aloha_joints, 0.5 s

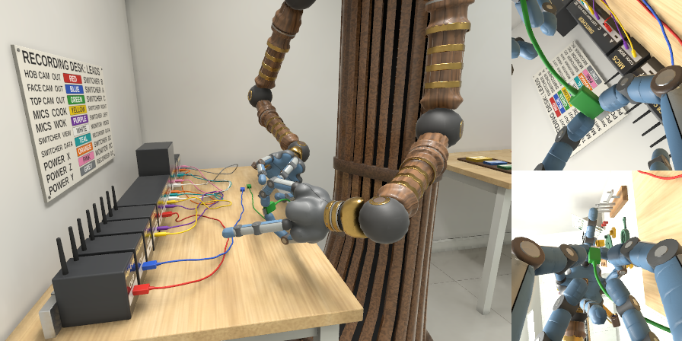R joints -85 -42 11 109 -92 -44 -22, 415 -16 179, 85 50 -16, -46 56 -69, 38, tips 0 -29 179, 29 0 179, 0 29 179, -29 0 179. L joints -3 -7 15 86 81 -90 -94, 505 68 163, 18 -97 -18, -15 15 -98, 16, tips 0 17 162, 124 0 174, -1 -18 162, -123 0 175. Torso joints 601. Base. Camera 924 606 436, -57 -78 -25, -80 60 -3
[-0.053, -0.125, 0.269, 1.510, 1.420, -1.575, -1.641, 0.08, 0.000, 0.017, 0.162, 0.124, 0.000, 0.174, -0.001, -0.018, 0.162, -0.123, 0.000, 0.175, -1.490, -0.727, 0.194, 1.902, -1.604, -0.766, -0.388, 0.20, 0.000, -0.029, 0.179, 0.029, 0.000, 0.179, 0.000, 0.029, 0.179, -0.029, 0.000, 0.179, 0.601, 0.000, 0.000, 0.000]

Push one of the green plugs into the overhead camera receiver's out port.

[-0.075, 0.031, 0.245, 1.181, 1.571, -1.736, -1.787, 0.01, 0.000, 0.012, 0.159, 0.129, 0.000, 0.171, -0.001, -0.009, 0.156, -0.129, 0.000, 0.170, -1.491, -0.728, 0.193, 1.902, -1.607, -0.768, -0.387, 0.19, 0.000, -0.029, 0.179, 0.029, 0.000, 0.179, 0.000, 0.029, 0.179, -0.029, 0.000, 0.179, 0.601, 0.000, 0.000, 0.000]
